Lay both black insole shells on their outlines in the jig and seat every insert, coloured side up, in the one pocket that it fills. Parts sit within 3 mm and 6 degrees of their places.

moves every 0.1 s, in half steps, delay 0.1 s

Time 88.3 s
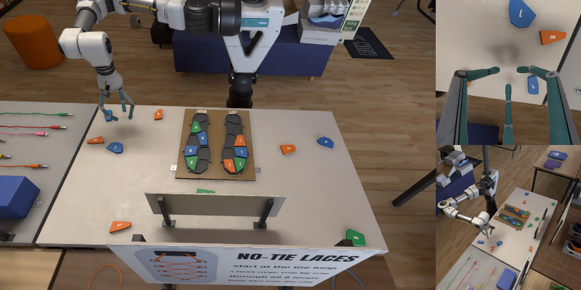C551 R408671427501600499407501536046t500470700i525515700m475515700e395595513

R402514560502482501500
R428516544499486502500
R453514530499490502500
R478508516e504508509
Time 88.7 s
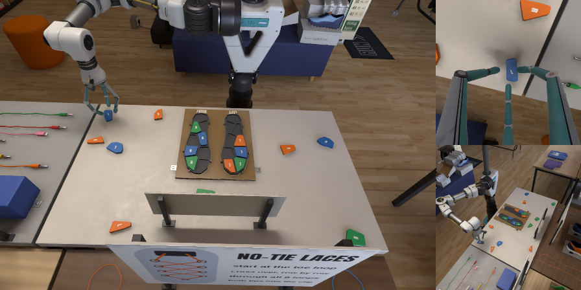C551 R392674436501600500403501526046t500470700i525515700m475515700e399593525

Re501508503
hold
hold
R502502501
R502508501
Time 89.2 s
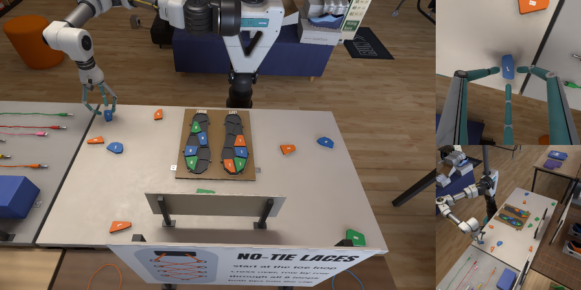C551 R389675438500600500403500524046t500470700i525515700m475515700e400594527

R502518501
R503522499
R503518499
R503512499t500503500i497498500m503499500
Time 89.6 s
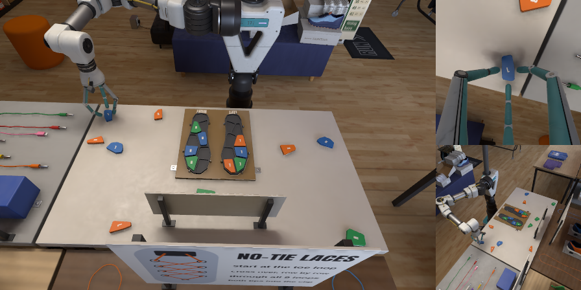C551 R389678438500600500403500524046t500470700i525515700m475515700e400594526

Rt500505500i495497500m504497500
Rt500505500i495497500m504497500
Rt500505500i495497500m504497500
Rt500505500i495497500m505498500
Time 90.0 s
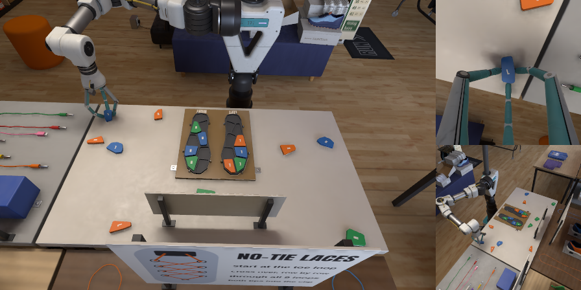C551 R389679437500600500403500524037t500475700i521512700m478512700e400594526

Rt500502499i497498499m502499499
Rt500504498i493496497m506497498
hold
R502494501i494496498m505497499
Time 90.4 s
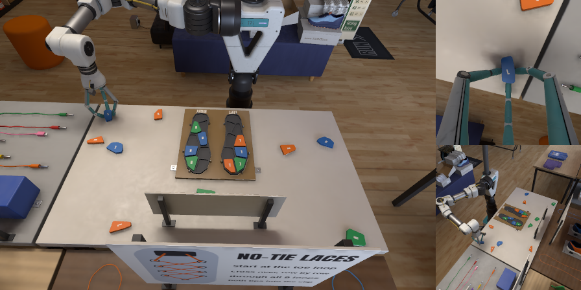C551 R389679437500600500403500524034t500476699i520512700m480512699e400594526

R502478501
R504462502500502500500
R514450498
R530448495500504500500e498502495
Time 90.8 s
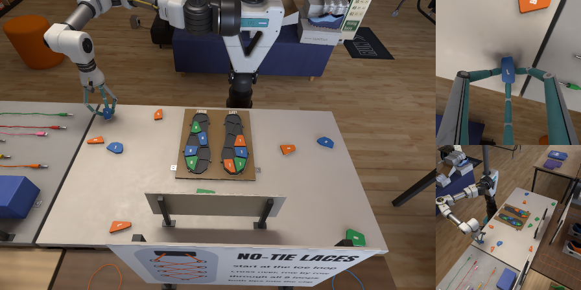C551 R390676437500600500403500525034t500476699i520512699m480511700e400593526

R561462486500508500500e495504488
R590480479500514500500e490504475
R617492470500516500500e484506460
R635498466501516498500e479506449
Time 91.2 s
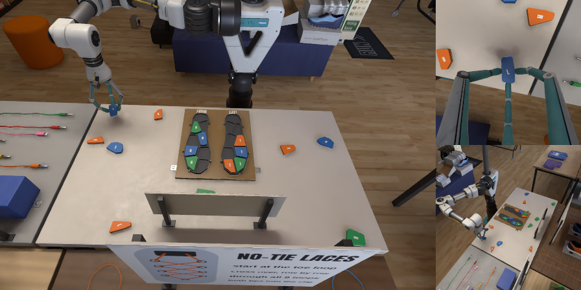C551 R401670434500600500405500531034t500476699i520512699m480511700e399593525

R643498463501516498500e475508431
R644498464501516498500e473512417
R644498464500516500500
R644498464500516500500
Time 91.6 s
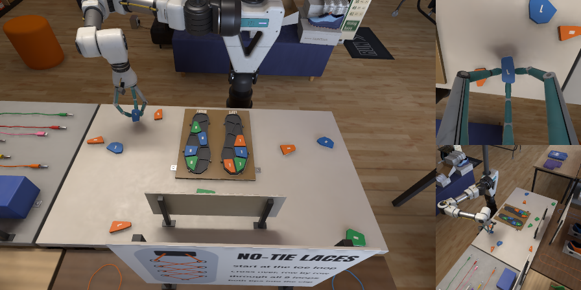C551 R426670428500600500408500540034t500476699i520512699m480511700e395595513

R646498465500516500500
R646498465501516498500
R646498465502516496500
R644498464503518495500
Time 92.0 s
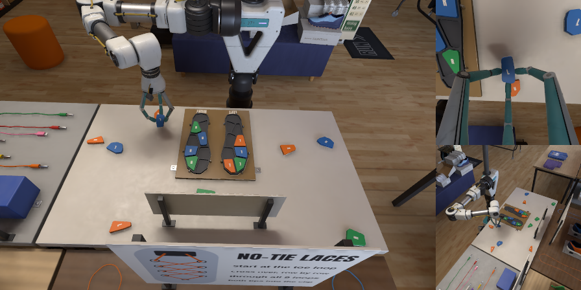C551 R452670421500600500413499549034t500476699i520512699m480511700e391598488

R644496464505518494500
R644496464508518493500e543524333
R644498464510516489500i495495498m506497498e558518343
R644498461510516489500
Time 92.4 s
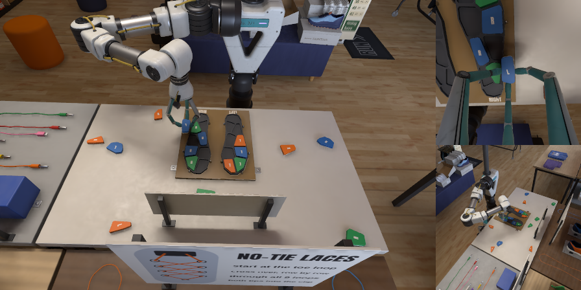C551 R477670414503600504418500558034t500476699i520512699m480511700e396604455

R643498463512516490500
R640500464512516490500
R629502467508516493500t500504500i494497499m504498499
R615502473505516494500e577512416
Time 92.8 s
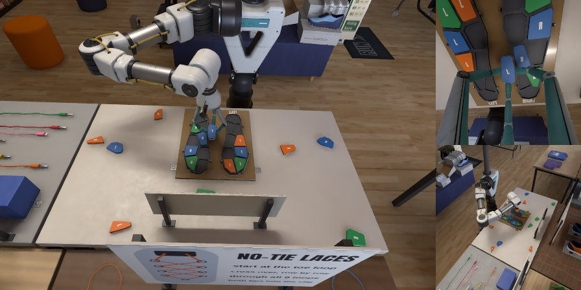C551 R503670407510599511425500566034t500476699i520511699m481511699e411607428

R586502481504512497500
R558500487501508498500
R530500495
hold
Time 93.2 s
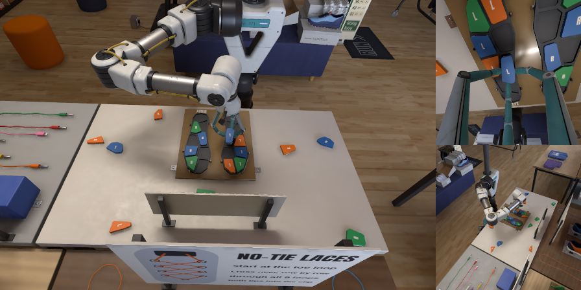C551 R518671404512599513429499571034t500476700i520511700m480511699e423609414

hold
hold
R502498501
R502498501500502500500
R502502501
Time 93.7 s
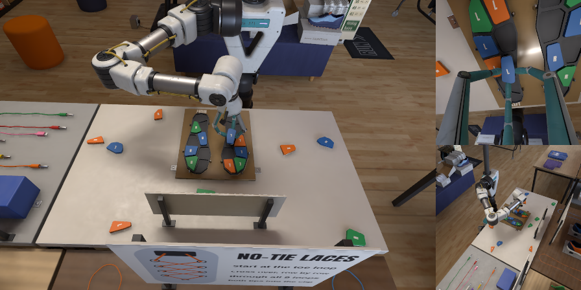C551 R518671403512599512429500571034t500476700i520511700m480511699e424609413

R499506502500504500500
R499510502
R500512500t500504499i494496498m503497499
R500510500
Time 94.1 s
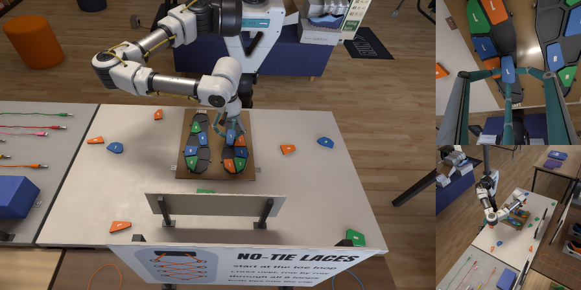C551 R518672403512598512431500572034t500476700i520511700m480511699e424610414

R501506498
R498502499
R498500499t500503499i496497499m503498499
Rt500501500i499499500m501499500
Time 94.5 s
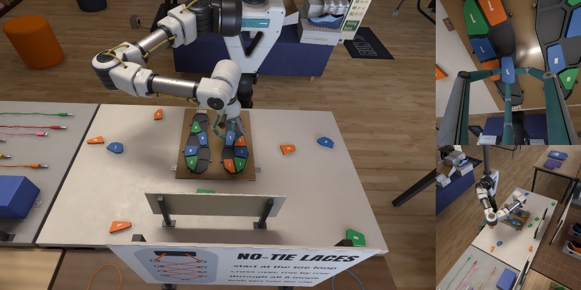C551 R518674403512598512431500572034t500476700i520511700m480511699e423611414

Rt500499500i501500500m499500500
Rt500499500i501501500m499500500
R502498501t500498500i502501500m499501500
Rt500497500i502501500m498501500
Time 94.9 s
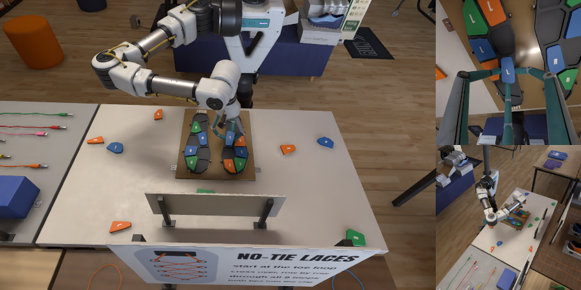C551 R517674403512598512431500572037t500475700i521512700m478511699e423611415

Rt500496500i503501500m498501500
Rt500496500
R504498502499500502500
R504492502495500504500t500497501
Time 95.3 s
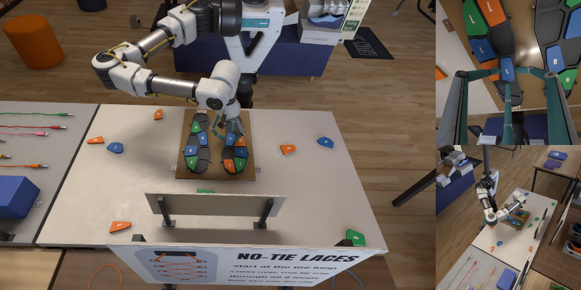C551 R517674403512598512431500572042t500472699i524513700m476513700e423611415

R507486504491500509500t500495501i503502500m498502500
R519480503487500511500t500497500i502502500
R536480500486500513500t500500499m498502500
R564486493489500512500
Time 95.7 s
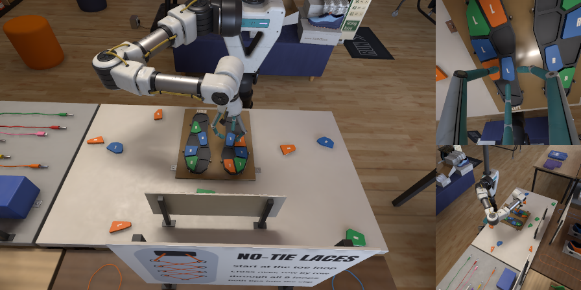C551 R518672402508599508431500572049t500468700i526515700m475514700e426609412

R595492486490500511500t500501500
R625496481491500509500
R644498477
R651500477496500503500e646492443
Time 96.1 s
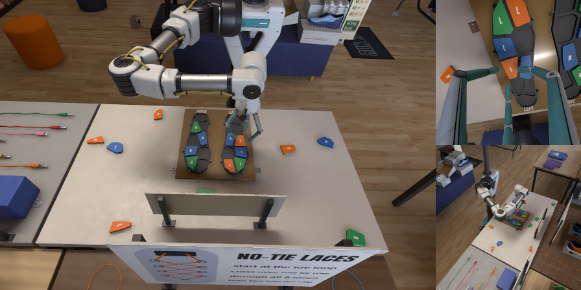C551 R532670400502600502431500572049t500469700i526515700m474515700e444606400

R650502476
R638508476
R620514481
R590518488
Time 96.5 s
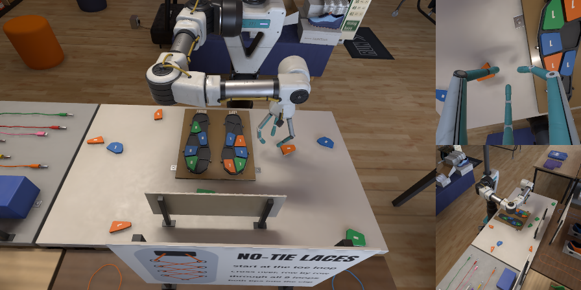C551 R559671395500600501431499572048t500469700i526515700m474515700e471605391

R561516491
R531510496
hold
hold
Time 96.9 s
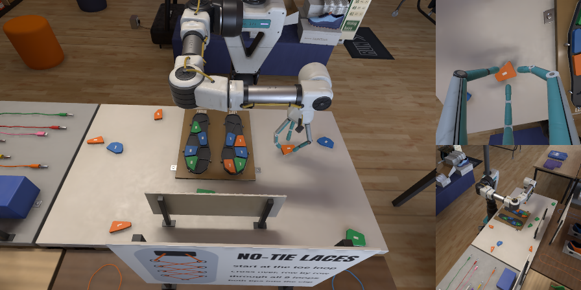C551 R572674392500600500431500572048t500469700i526515700m474515700e483607390

hold
R500502500
R500510500
R500518500
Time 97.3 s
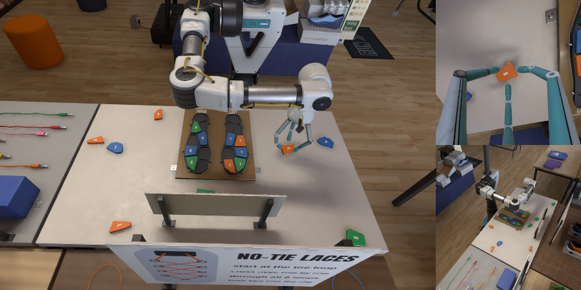C551 R572675392500600500431500572048t500469700i526515700m474515700e483607390

R502524501
R502520501
R501514503t500503500i497498500m503499500
Rt500505500i495497500m505497500
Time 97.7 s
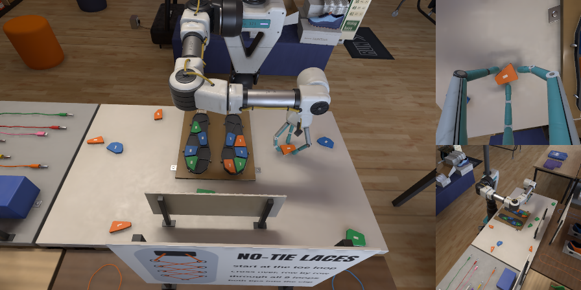C551 R571678392500600500431500572048t500469700i526515700m474515700e483609390

Rt500505500i495497500
Rt500505500i495497500m505497500
Rt500505500i495497500m505497500
Rt500502499i497498499m503498499
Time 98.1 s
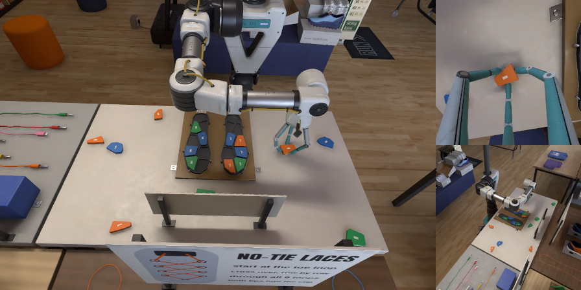C551 R571679392500600500431500572037t500475700i521512700m479512700e482609390

R502496501t500504499i494496498m506497498
R502480501
R501462503500498500500i494497498m505497498
R489448503500492500500t500504499
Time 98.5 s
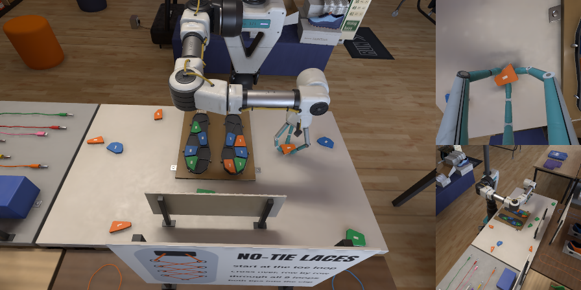C551 R571678392500600500431500572036t500475700i520512700m479512700e482609390

R473450504499484502500
R444464505499470502500
R417482509500458500500
R387494510500448500500
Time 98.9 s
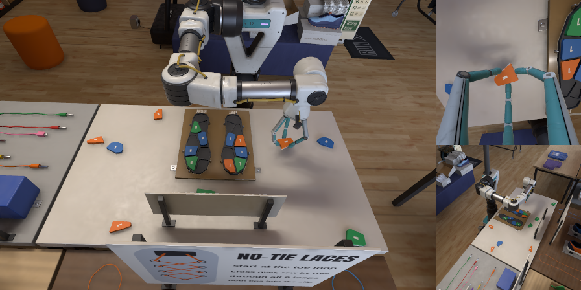C551 R565670392500600500422500563036t500475700i520512700m479512699e478604390

R368498511500446500500
R361498512498444499500
R360498514496444500500
R359498516492444498500
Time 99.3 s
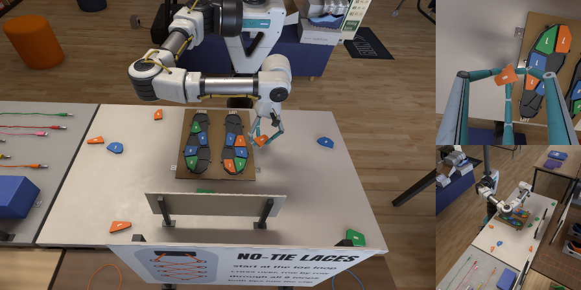C551 R541670394502600499406502534036t500475700i520512700m479512699e455605395

R359498516488444496500
R358498515485444494500
R357498516480444494500e340494641
R358498517479444496500e347490662
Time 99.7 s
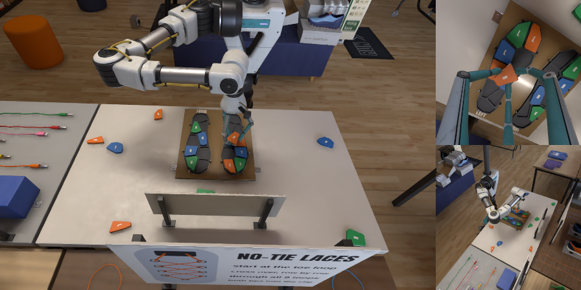C551 R516670396507599492400507499036t500475700i520512700m479512699e427605410

R361500516480444499500
R372502513483446503500
R388504512487450504500
R418502507491460504500
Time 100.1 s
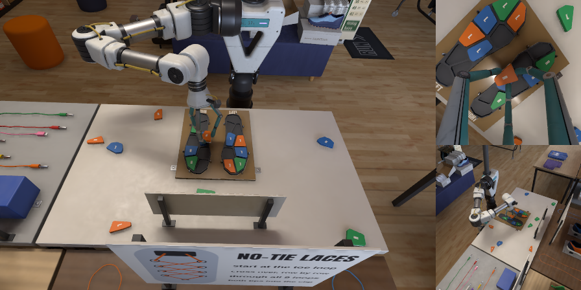C551 R491670397512598483407506465036t500475700i520512700m479512699e403603440

R447502507495470504500
R474500502
hold
R500498500499498502500
